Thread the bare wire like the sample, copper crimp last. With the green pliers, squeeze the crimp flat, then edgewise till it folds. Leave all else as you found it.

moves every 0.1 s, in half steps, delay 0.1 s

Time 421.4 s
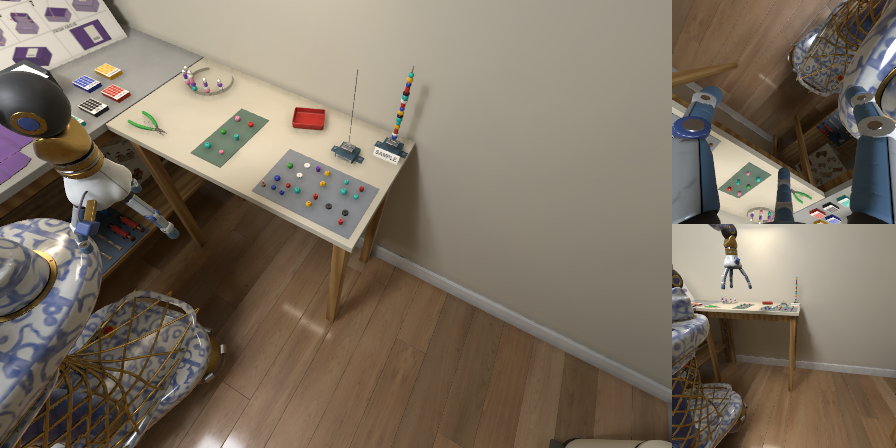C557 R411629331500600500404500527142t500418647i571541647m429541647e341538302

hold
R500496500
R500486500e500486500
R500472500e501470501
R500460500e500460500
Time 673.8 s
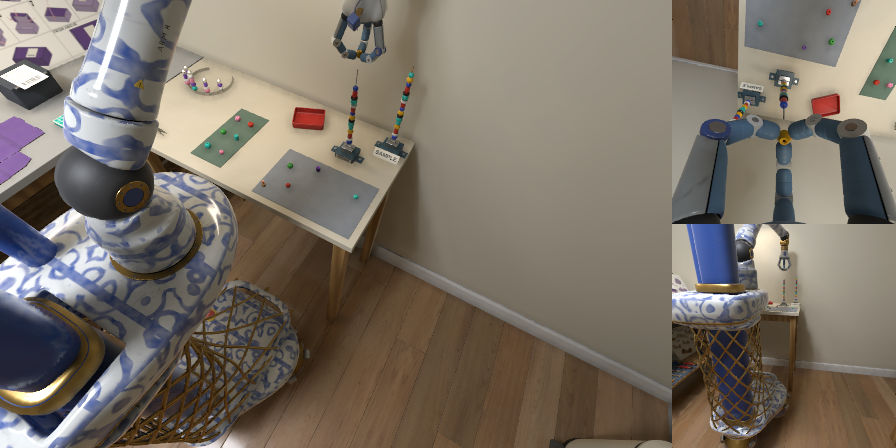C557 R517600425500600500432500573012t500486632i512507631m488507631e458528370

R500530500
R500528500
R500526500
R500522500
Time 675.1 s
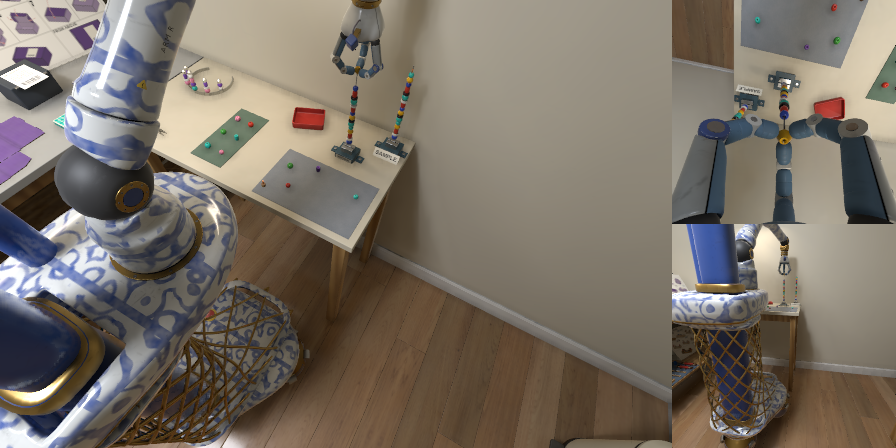C557 R517609425500600500432500573015t500485632i514507632m486508632e459529371

hold
R500496500
R500482500t500499500
R501466499i501501500
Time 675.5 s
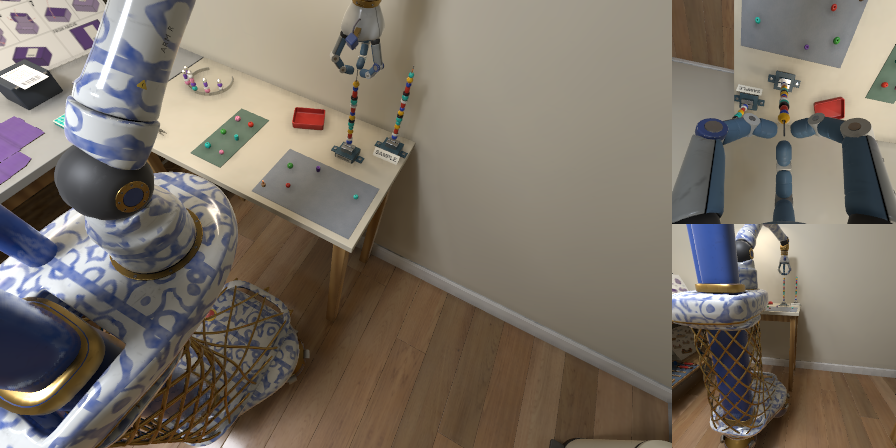C557 R517607425500600500432500573018t500483632i515508632m485509632e459529371

R514462492t500499501i501501501
R526472483m499501501
R527506473
R520540463
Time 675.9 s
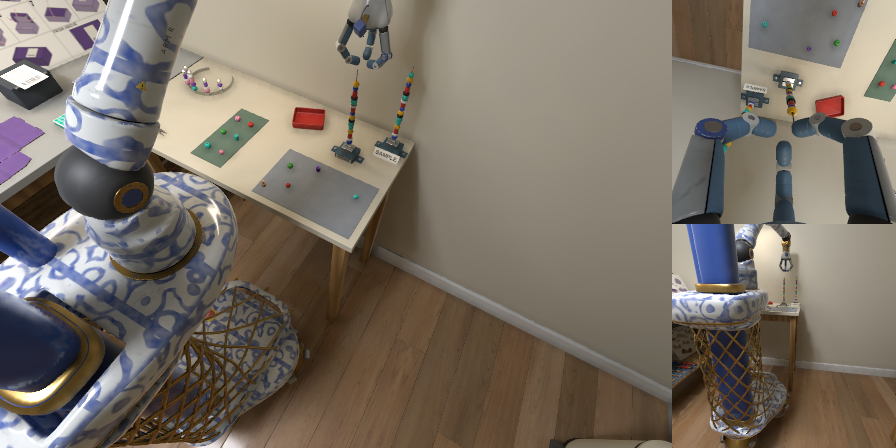C557 R522603422500600500432500573020t500482633i516509633m484509632e461529369

R512566455
R508580448
R503586446
R500588449
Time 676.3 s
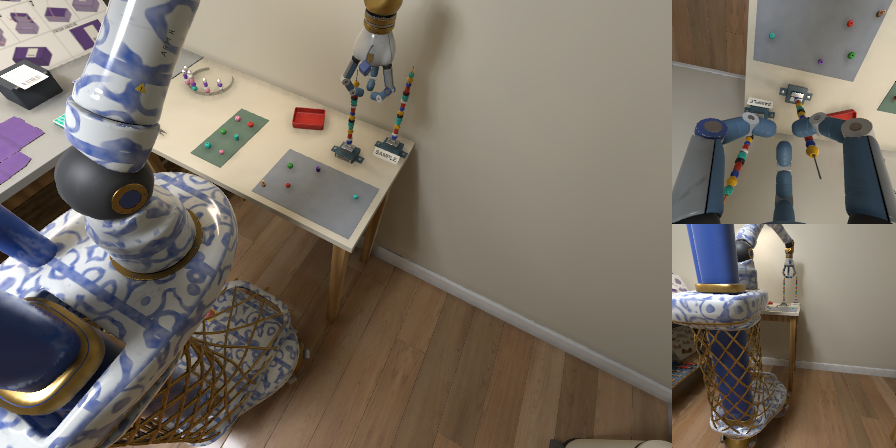C557 R524620411500600500432499573021t500482633i516509633m484509633e462528366

R500588449
R499588448e514510503
R498588446
R498588449
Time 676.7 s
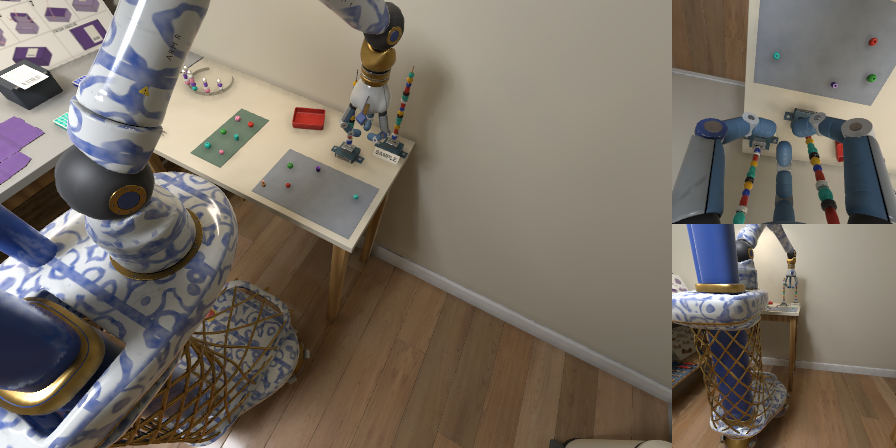C557 R524637401500600500432499573021t500482633i516509633m484509633e465529366

R498588449
R498586449
R498580452
R498572458
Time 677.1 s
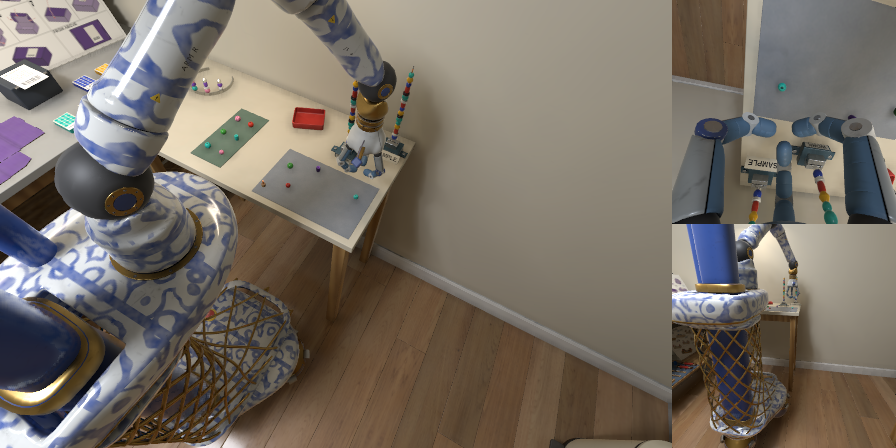C557 R523658389500600500432499573021t500482633i516509633m484509633e474535365

R499554467
R499536479
R500518489
hold
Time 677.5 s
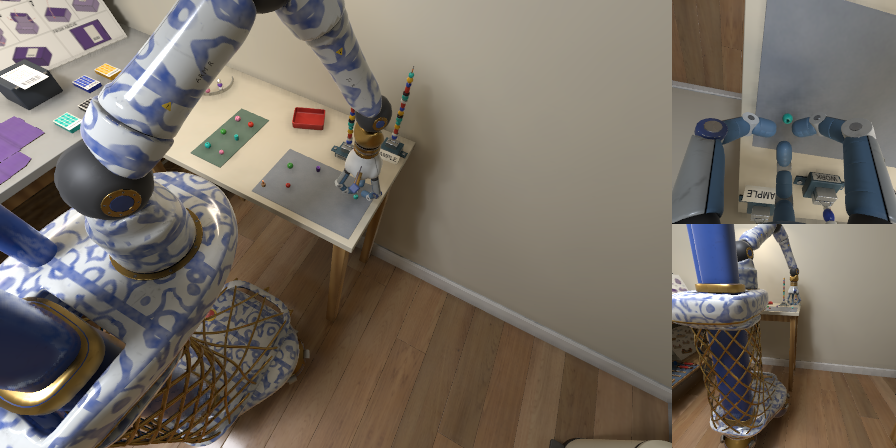C557 R523667384500600500432500573021t500482633i516509633m484509633e478539365

R500500500
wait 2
R496508501t500502499i498499499m502499499
R491518503t500504498i495497497m505497497
R493524501t500502499i498499499m502499499
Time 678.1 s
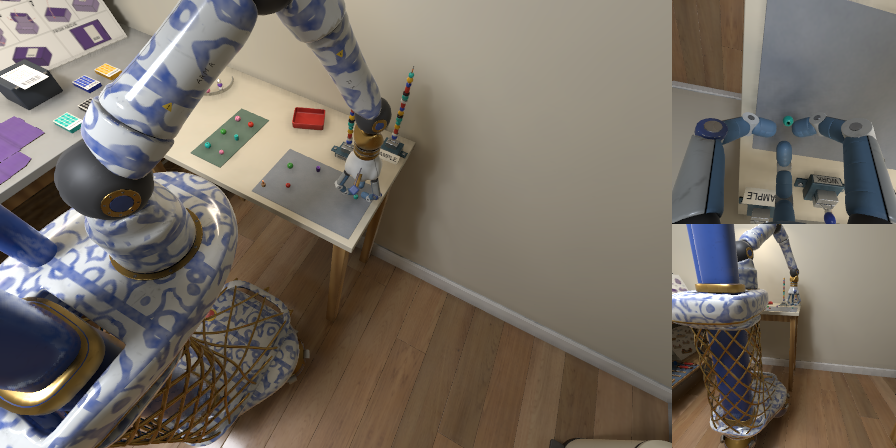C557 R523668384500600500432500573019t500483632i515509632m485509632e479540365

R497526500t500503498i495498497m505497497
R500522500t500499501i501501502m499501502
R500516500
R500508500
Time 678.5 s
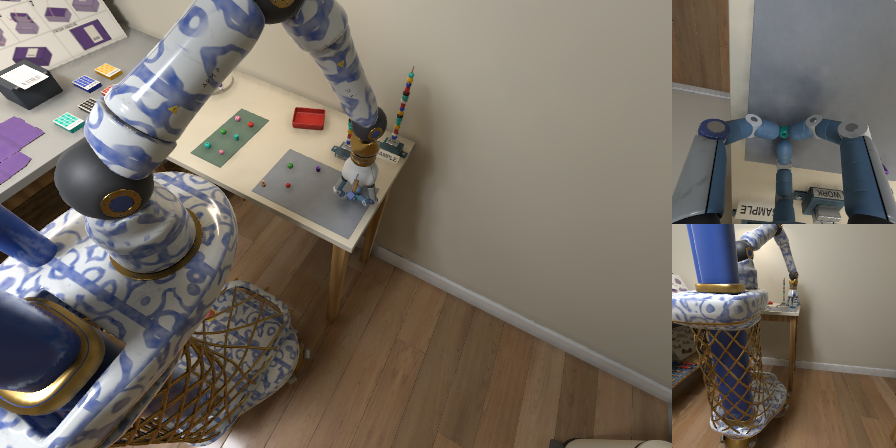C557 R522673384500600500432500573012t500485631i512507630m488507631e480543366

hold
Rm498500501
Ri502501501
R500502500t500502501i499499501m501499501
Rt500505500i496498500m504498500
R500504500
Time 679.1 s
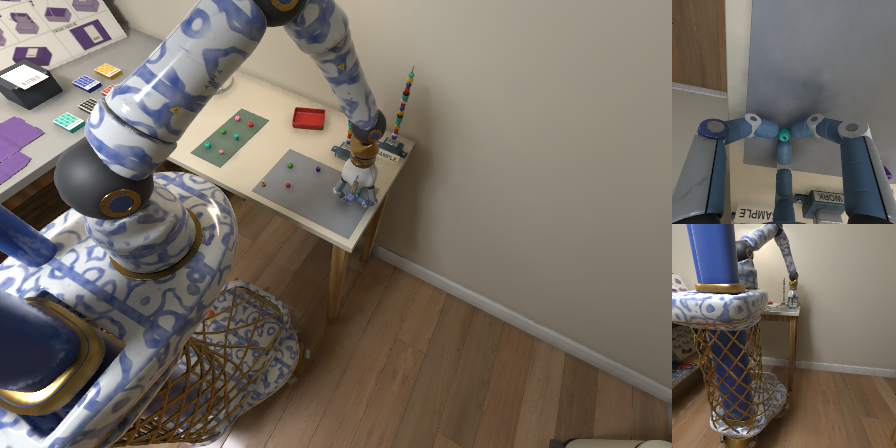C557 R522674384500600501432500573014t500485632i513508632m487508633e481544366

Rt500505500i496497500m504497500
Rt500500499i498499499m502499499
Rt500501499i498498498m502498498
hold
Rt500501499
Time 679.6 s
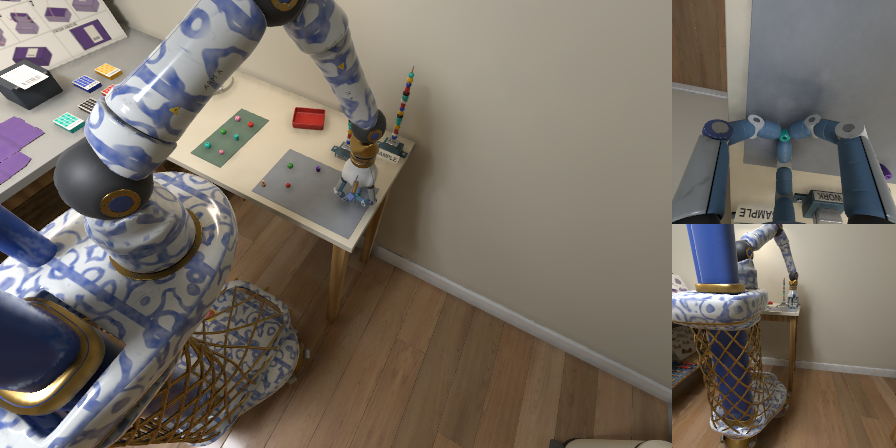C557 R522674384500600501432500573010t500487632i511507632m489506632e481544366

Ri498499499m502499499
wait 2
Rt500503498i495498497m505497497
R500500500t500505497i493496495m508496495
R500482500t500506497i492496495m508495495
R500460500
R499444504500498500500e470466498
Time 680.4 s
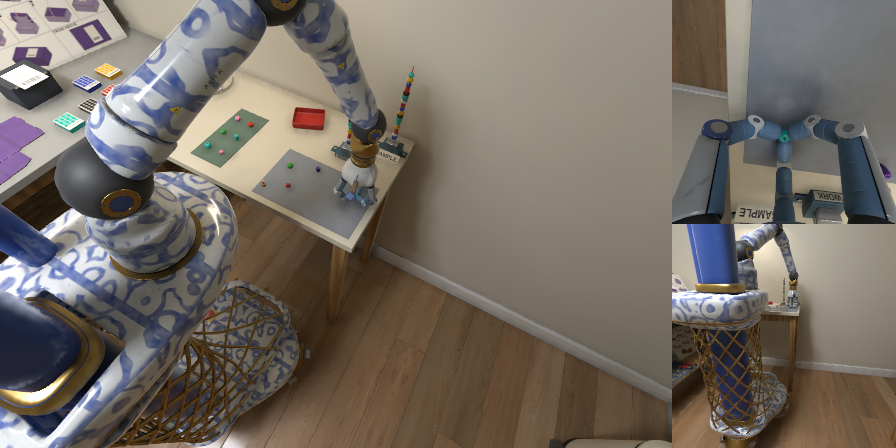C557 R522673384500600500432500573008t500488631i511506631m490506632e480543366

R497438511500494500500
R494440520500486500500
R493440524499478501500
R491428534499470501500
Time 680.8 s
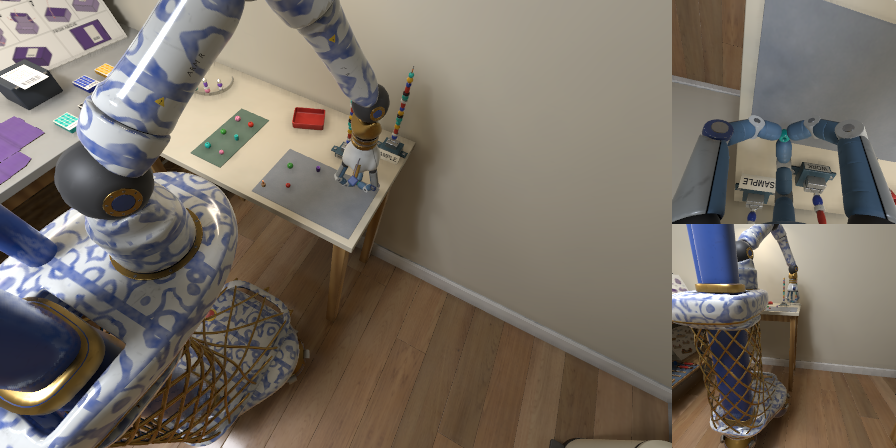C557 R521659387500600501426500568008t500488632i511506631m489506632e472533364

R490414541500466500500
R487408544500464500500
R487406544500464500500
R488408545499464501500
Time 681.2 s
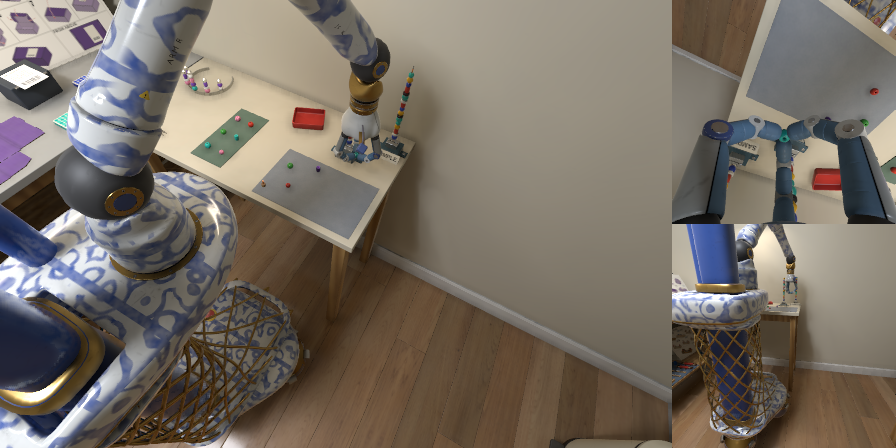C557 R519642394500600500413500550008t500488632i511506631m489506632e466527361

R488410545499464501500
R488416542500464500500
R493426538500464500500
R495436535501464501500
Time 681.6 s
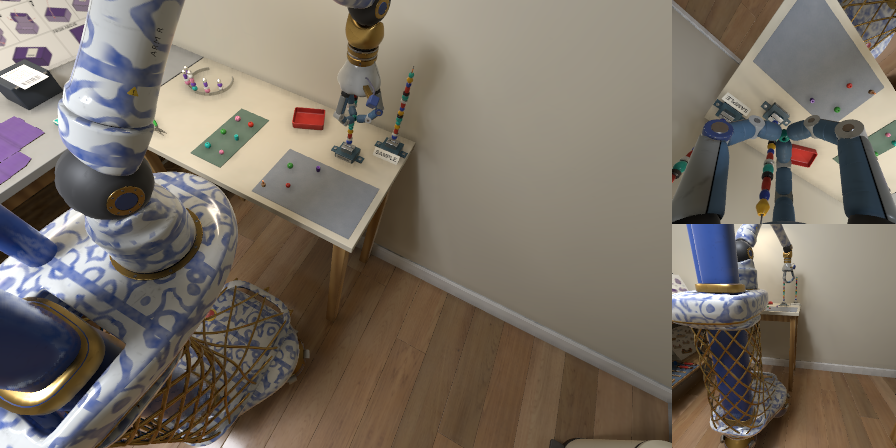C557 R516622404501600500403501524008t500488632i511506631m489506632e460522358

R495446532500466503500
R497452531500472500500
R498454535500478500500
R502452548500480500500
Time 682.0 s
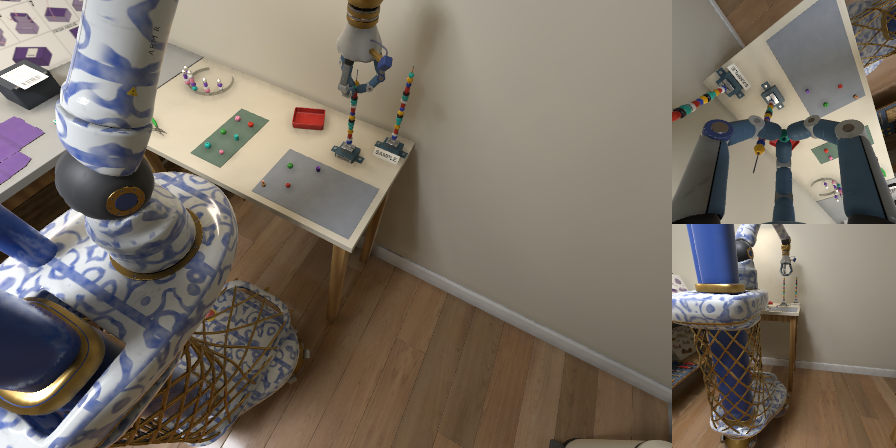C557 R515610411500600500400500499008t500488632i511506631m489506632e459521358

R508454557500482500500
R512468552500484500500
R512486538500488500500
R507498521500494500500m508496495e505516520
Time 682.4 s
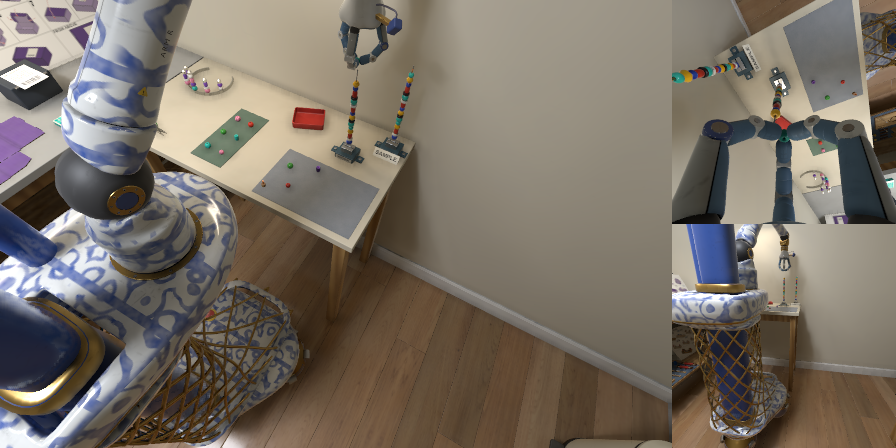C557 R516600422500600500401500485008t500488632i511506631m489506632e462525363

R501500507
hold
hold
hold
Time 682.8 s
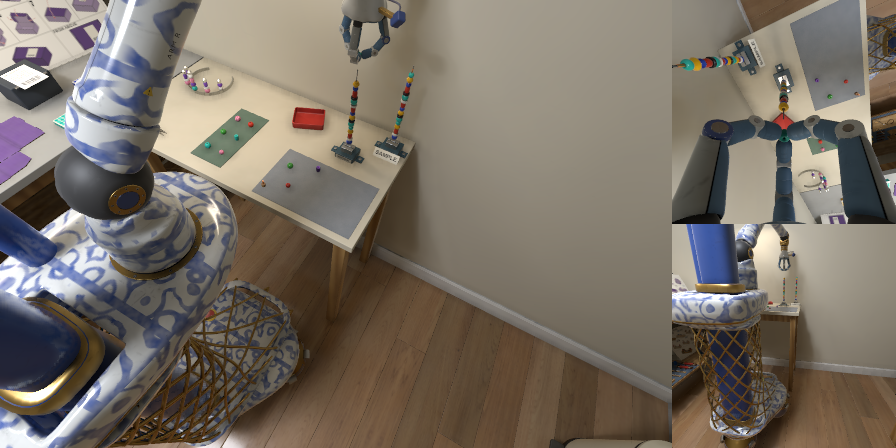C557 R517600425500600500402500482008t500488632i511506631m490506632e462527366

hold
R500512500
R500524500
R501528501
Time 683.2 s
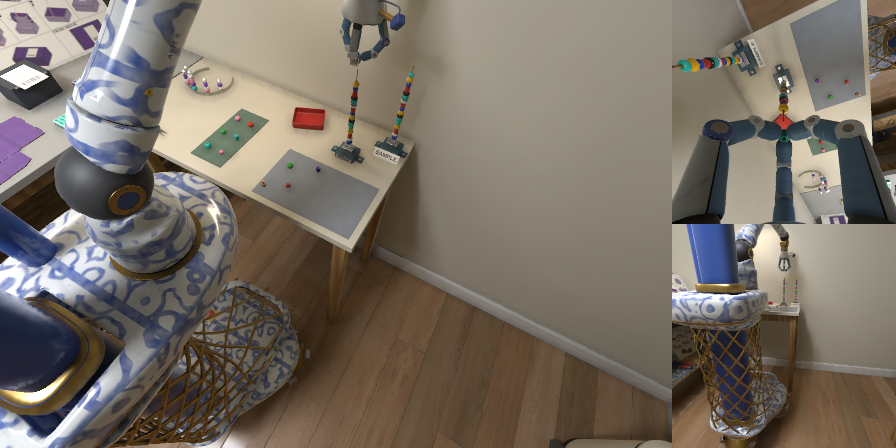C557 R517602425500600500402500482008t500488632i511506631m490506632e462527366

R500528500
R500528500
R500524500
R501514499
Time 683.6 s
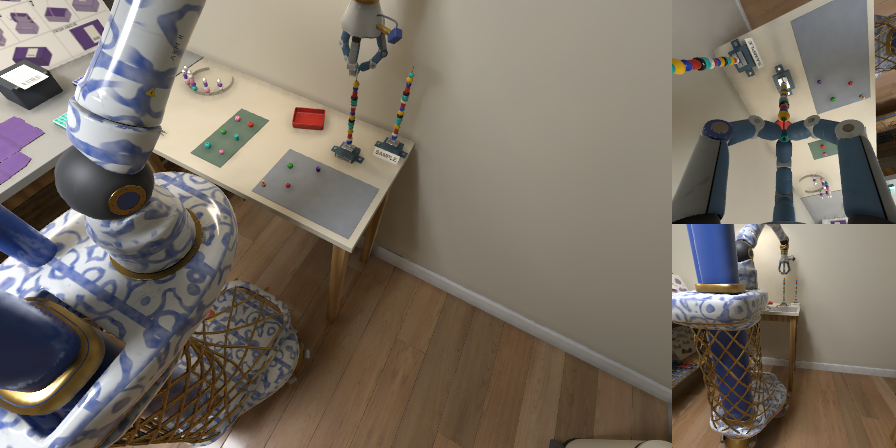C557 R517608425500600500402500482008t500488632i511506631m490506632e463529367

hold
hold
hold
R500498500t500504497i495497497m506497496
Rt500501499i498499499m502499499
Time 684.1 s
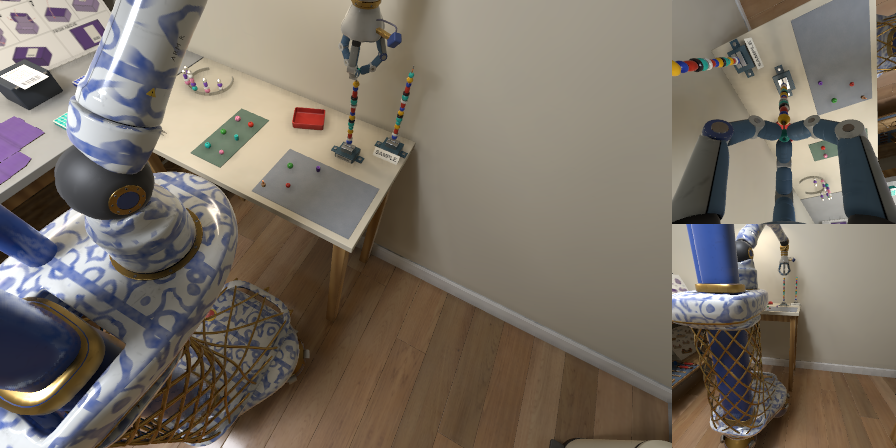C557 R517609425500600500402500482008t500488632i511506631m490506632e463529366

R500498500t500499500i501500500m499500500
Rt500499500i501501500m499501500
Rt500498500i501501500m498501500
Rt500498500i502501500
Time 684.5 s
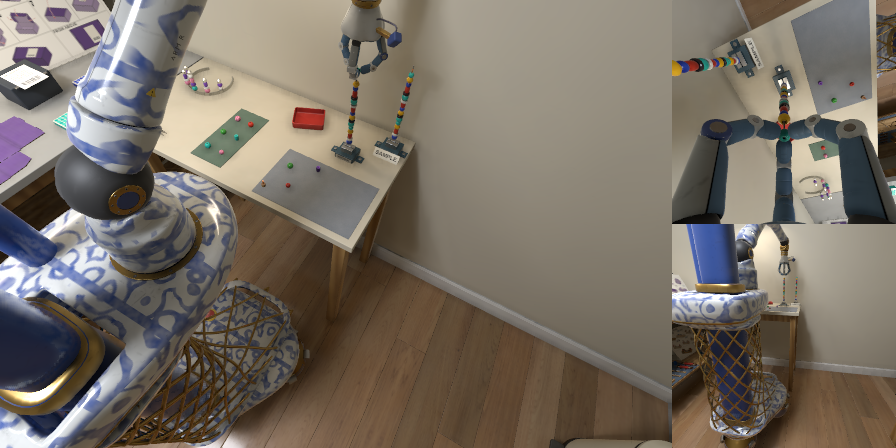C557 R517609425500600500402500482012t500487632i512507632m488507632e463529366

Rt500496499i503502499m497502499
R500492500t500497500i502501500m497501500
R500474500t500497500i502501500m497501500
R494462494
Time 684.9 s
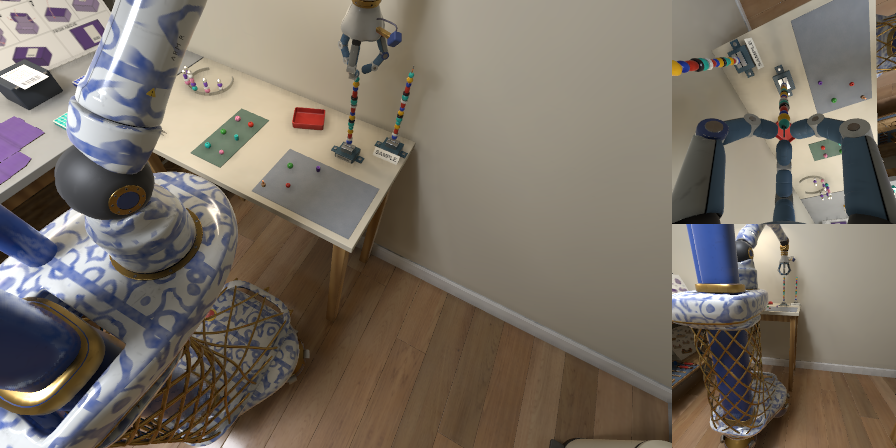C557 R517607425500600500402500482018t500483632i514508632m485508632e463528366

R486466480t500499501i501501501
R475484469
R459514464
R448544464
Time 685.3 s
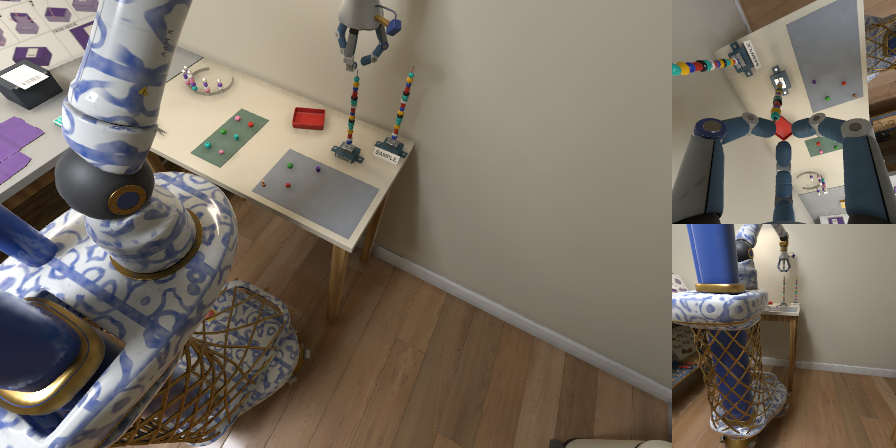C557 R514602421500600500402500482020t500482633i515509632m484509632e460524362

R441562466
R437572467
R435574468
R435574468
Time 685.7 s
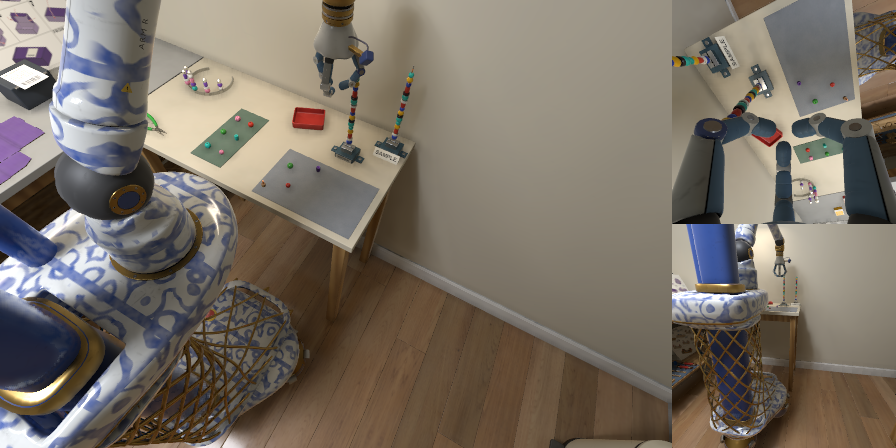C557 R502615413501600500402501482020t500482633i515509633m484509632e454518357

R434576470
R435576471
R438574471
R437574470
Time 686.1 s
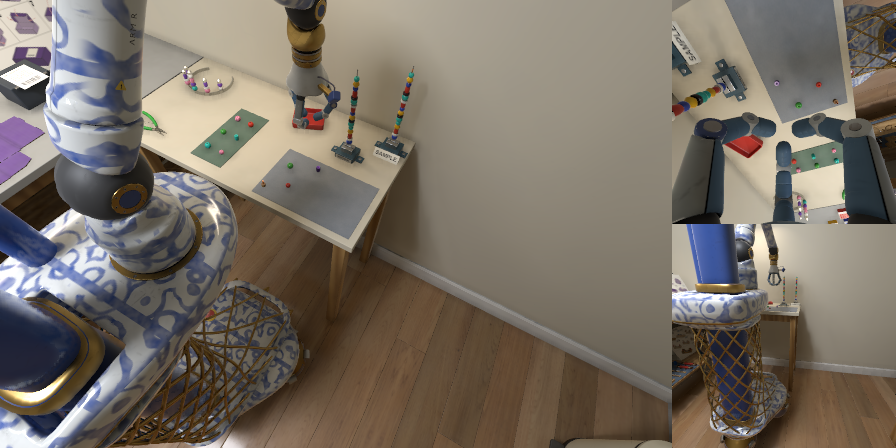C557 R487631406501600500402500482020t500482633i515509633m484509632e450516356

R435576468e491508523
R435576471e494512528
R437574473e500518534
R438572471e501522538
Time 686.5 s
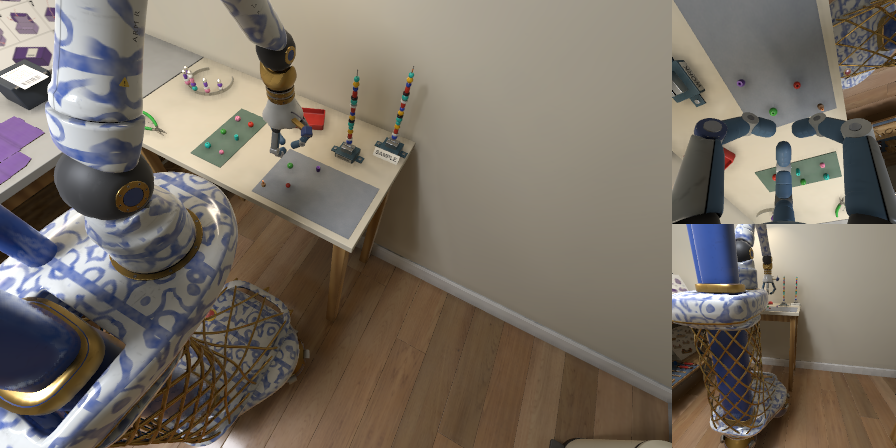C557 R472650399500600500402500482020t500482633i515509633m484509632e449519363

R442568473e501526541
R452558477e500526540
R463542483e500522531
R477526488e500514520
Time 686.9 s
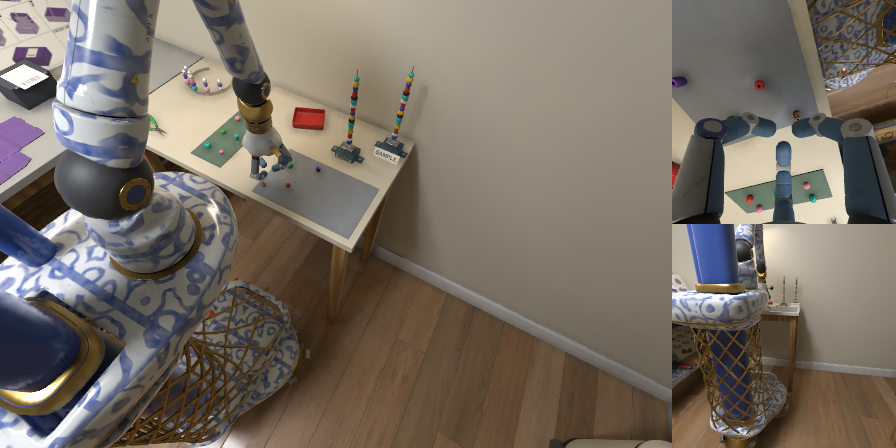C557 R461663393500600500402500482020t500482633i515509633m484509632e449524370

R489512494e500508508
Re501502501
hold
hold
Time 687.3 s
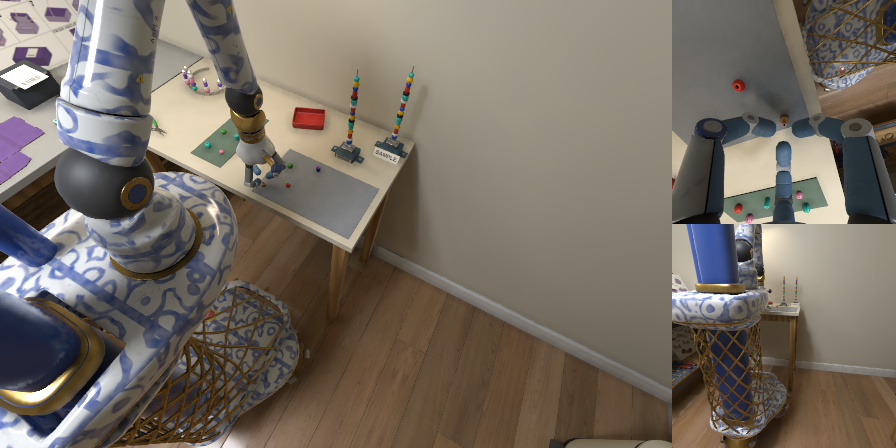C557 R458667392500600500402500482020t500482633i515509633m484509632e448526373

hold
R503510497t500504500i497498500m504498501
R504522496t500502499i497498498m502499499
R503524497t500506496i492495494m508496495
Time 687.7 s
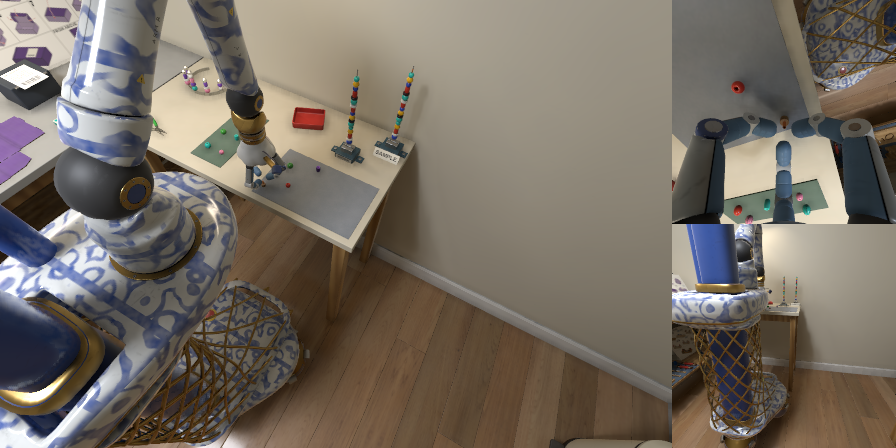C557 R458669391500600500402500482016t500484633i514508632m486508633e450527374

R500520500t500500499i500499500m501500500
Rt500504498i495497497m506497497
R500502500t500499502i502501503m499501503
Rt500502500i497499499m503498499
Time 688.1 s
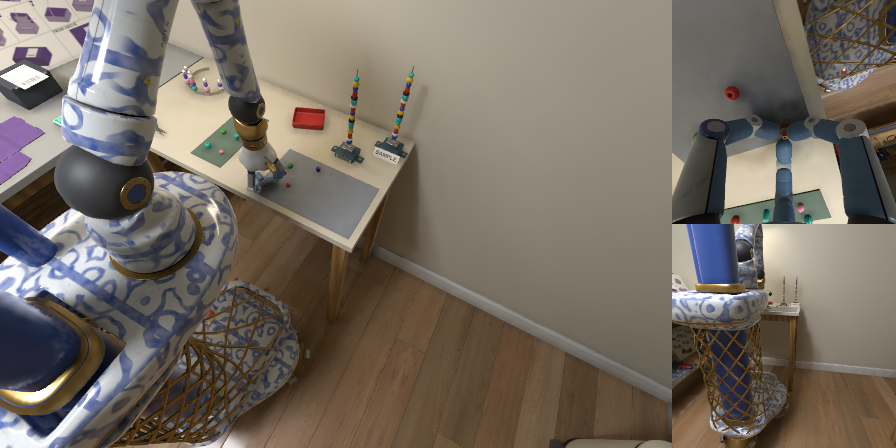C557 R458672391500600500402500482008t500487630i510506630m490506630e451530376

Rt500506497i492496495m508496495
Rt500501501i500500502m501500501
Rt500503502i499499503m501499503
R500500500t500498502i502501502m498501502
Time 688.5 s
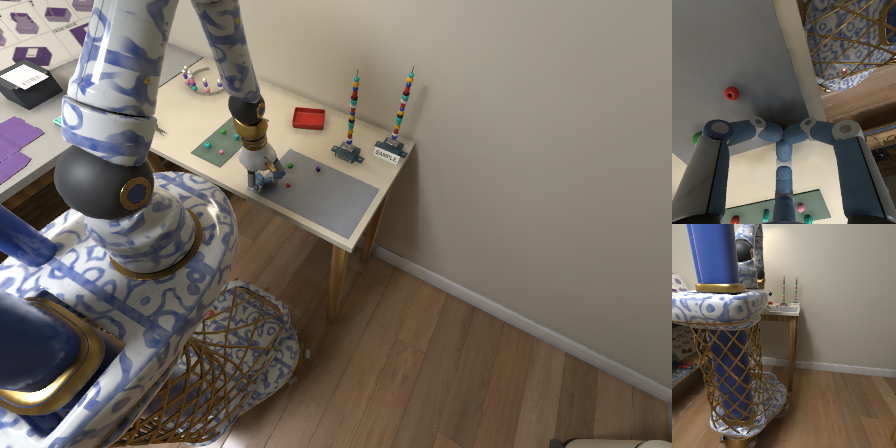C557 R458672391500600500402500482004t500489631i508505631m492505631e451530376

hold
Rt500501499i499499499m502499499
Rt500502500
Rm502499500
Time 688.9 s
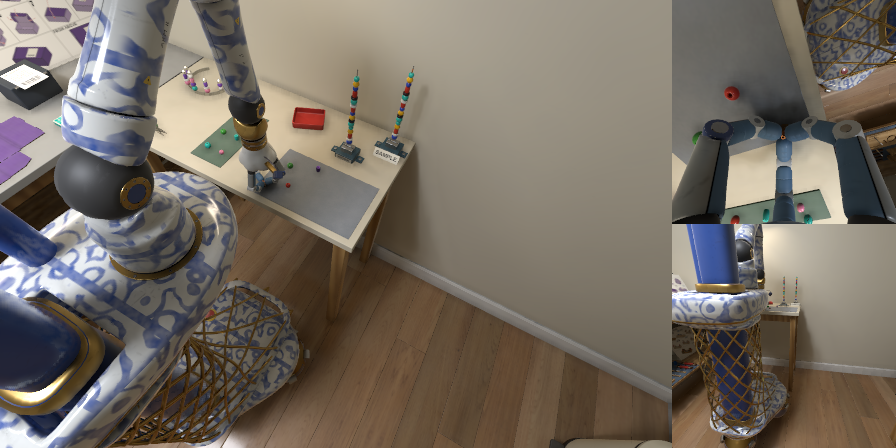C557 R458672391500600500402500482003t500489632i508505631m493504632e451530376

Rt500499501i501501501m499500501
Rt500500499i499500500m500499500
hold
R500498500t500501499m502499499
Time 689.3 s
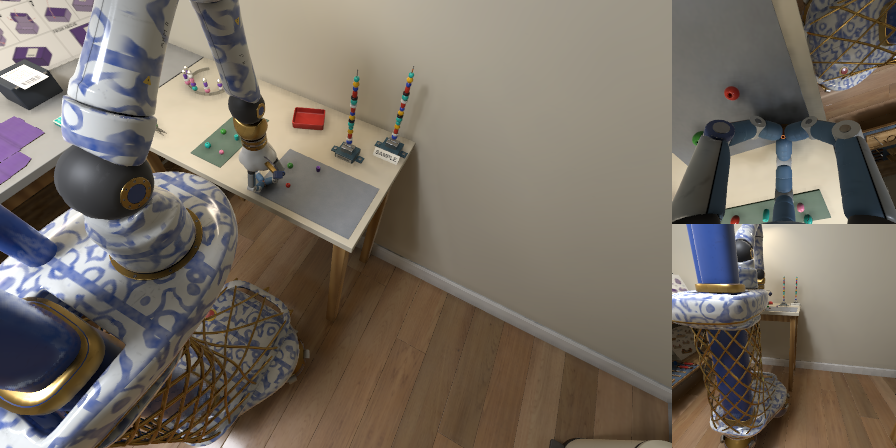C557 R458672391500600500402500482004t500489632i508505632m492504632e451530376

R500496500t500501500
R500492500
R500484500m501500500
R500470500
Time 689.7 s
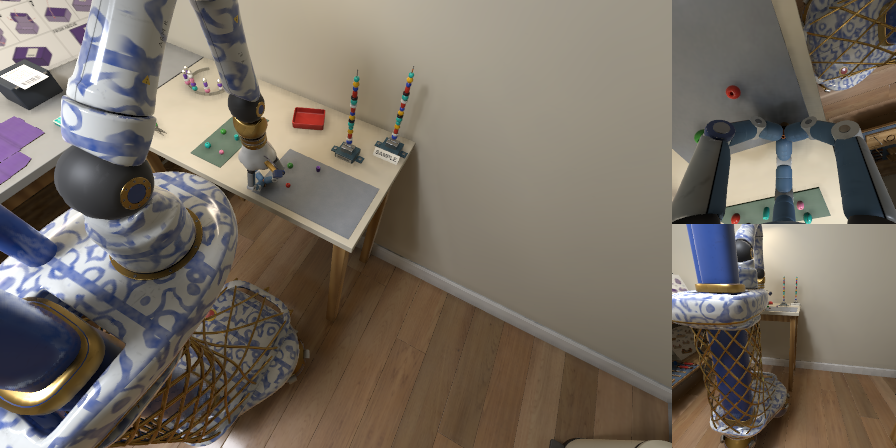C557 R458670391500600500402500482003t500490632i508505632m493504632e450528375

R504456501
R521440510e485462453
R541428519i499499500m501499499e488462448
R556422526e495468449
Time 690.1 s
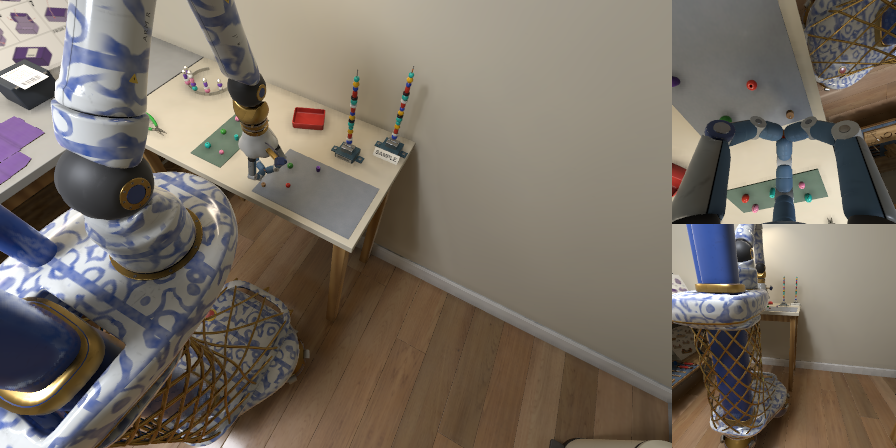C557 R461660393500600500402500482003t500490632i508505632m493504632e448522368

R563422530e500476458
R568424532i499499499e502482467
R568426532e503488475
R568426532e504494482
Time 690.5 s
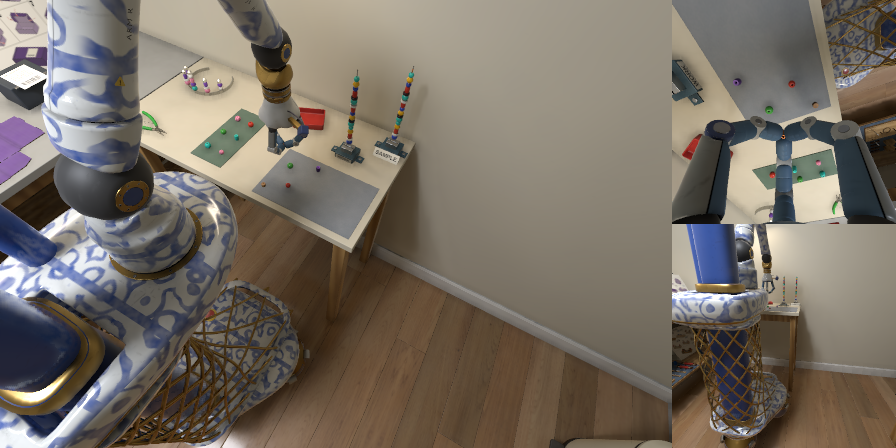C557 R477641401500600500402500482002t500490632i508505632m493504632e448516357

R569424533e507498487
R568426532e511500494
R568426532e514504500
R566426533e517508506
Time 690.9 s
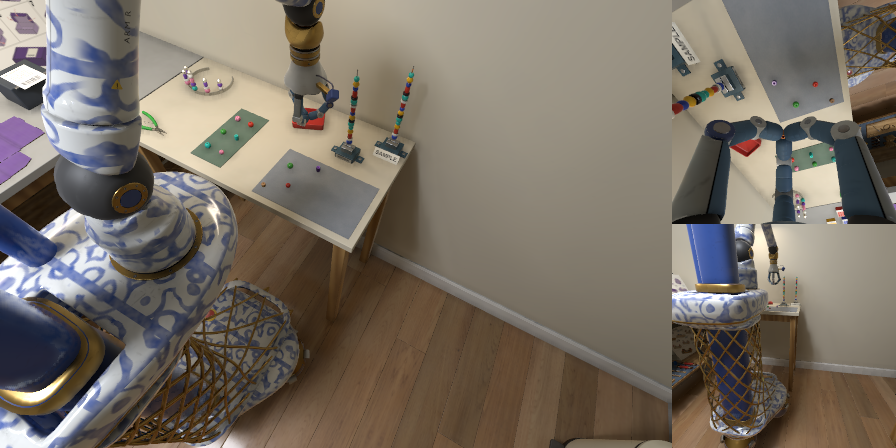C557 R492624408500600500402500482002t500490632i508505632m493504632e450516355

R568426535e521514510
R569428536e527518516
R569434539e531524523
R565440543e534530529
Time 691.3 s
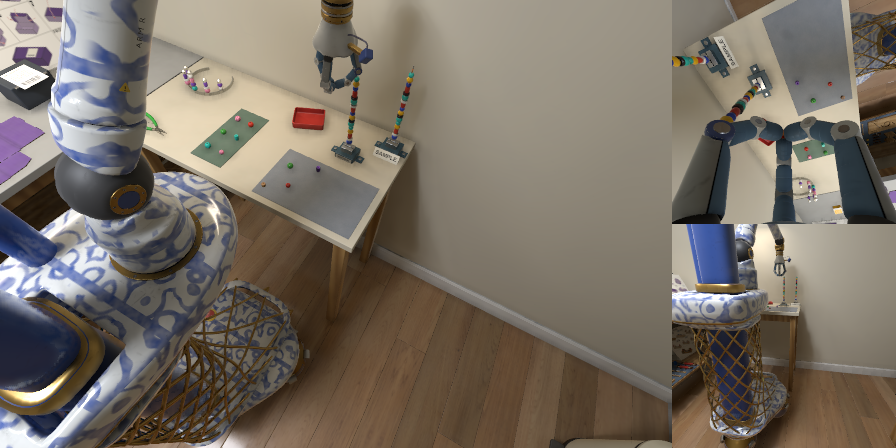C557 R507608416500600500402500482002t500490632i508504632m493504632e455519359

R559450543e537536531
R545470537e532534530
R529488530e522528526
R515498519
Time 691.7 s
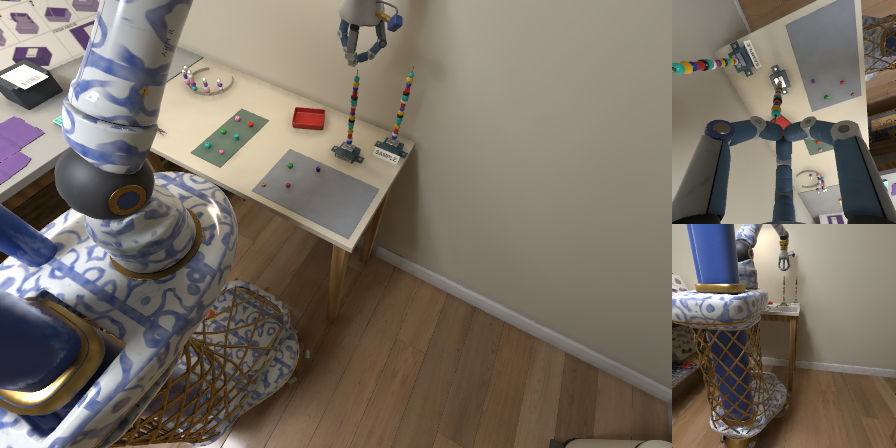C557 R517600424500600500402500482002t500490632i508504632m493504632e462526365

Rm500499500
hold
hold
R499500501
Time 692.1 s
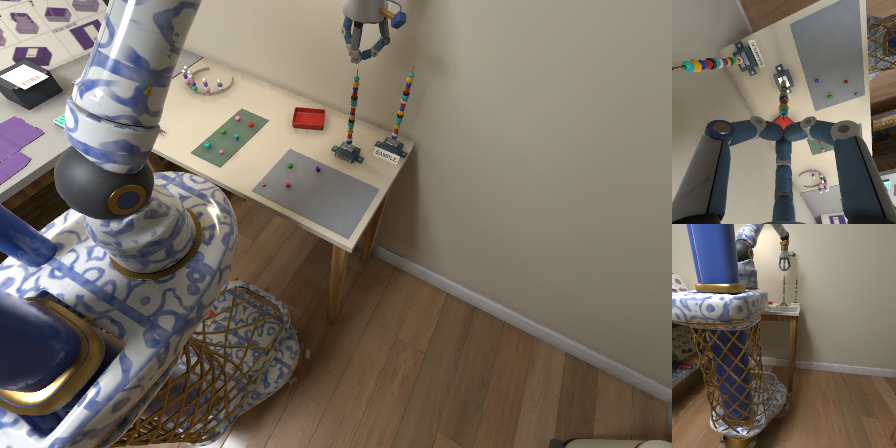C557 R517600425500600500402500482002t500490632i508504632m492504632e462527366

hold
hold
hold
R500510500
R500518500
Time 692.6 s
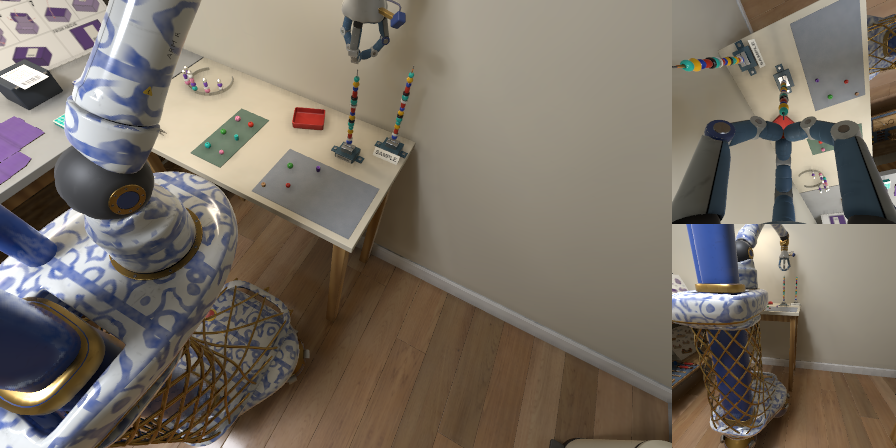C557 R517600425500600500402500482002t500490632i508504632m492504632e462527366

R499522501
R499520501
R500518500
R500514500
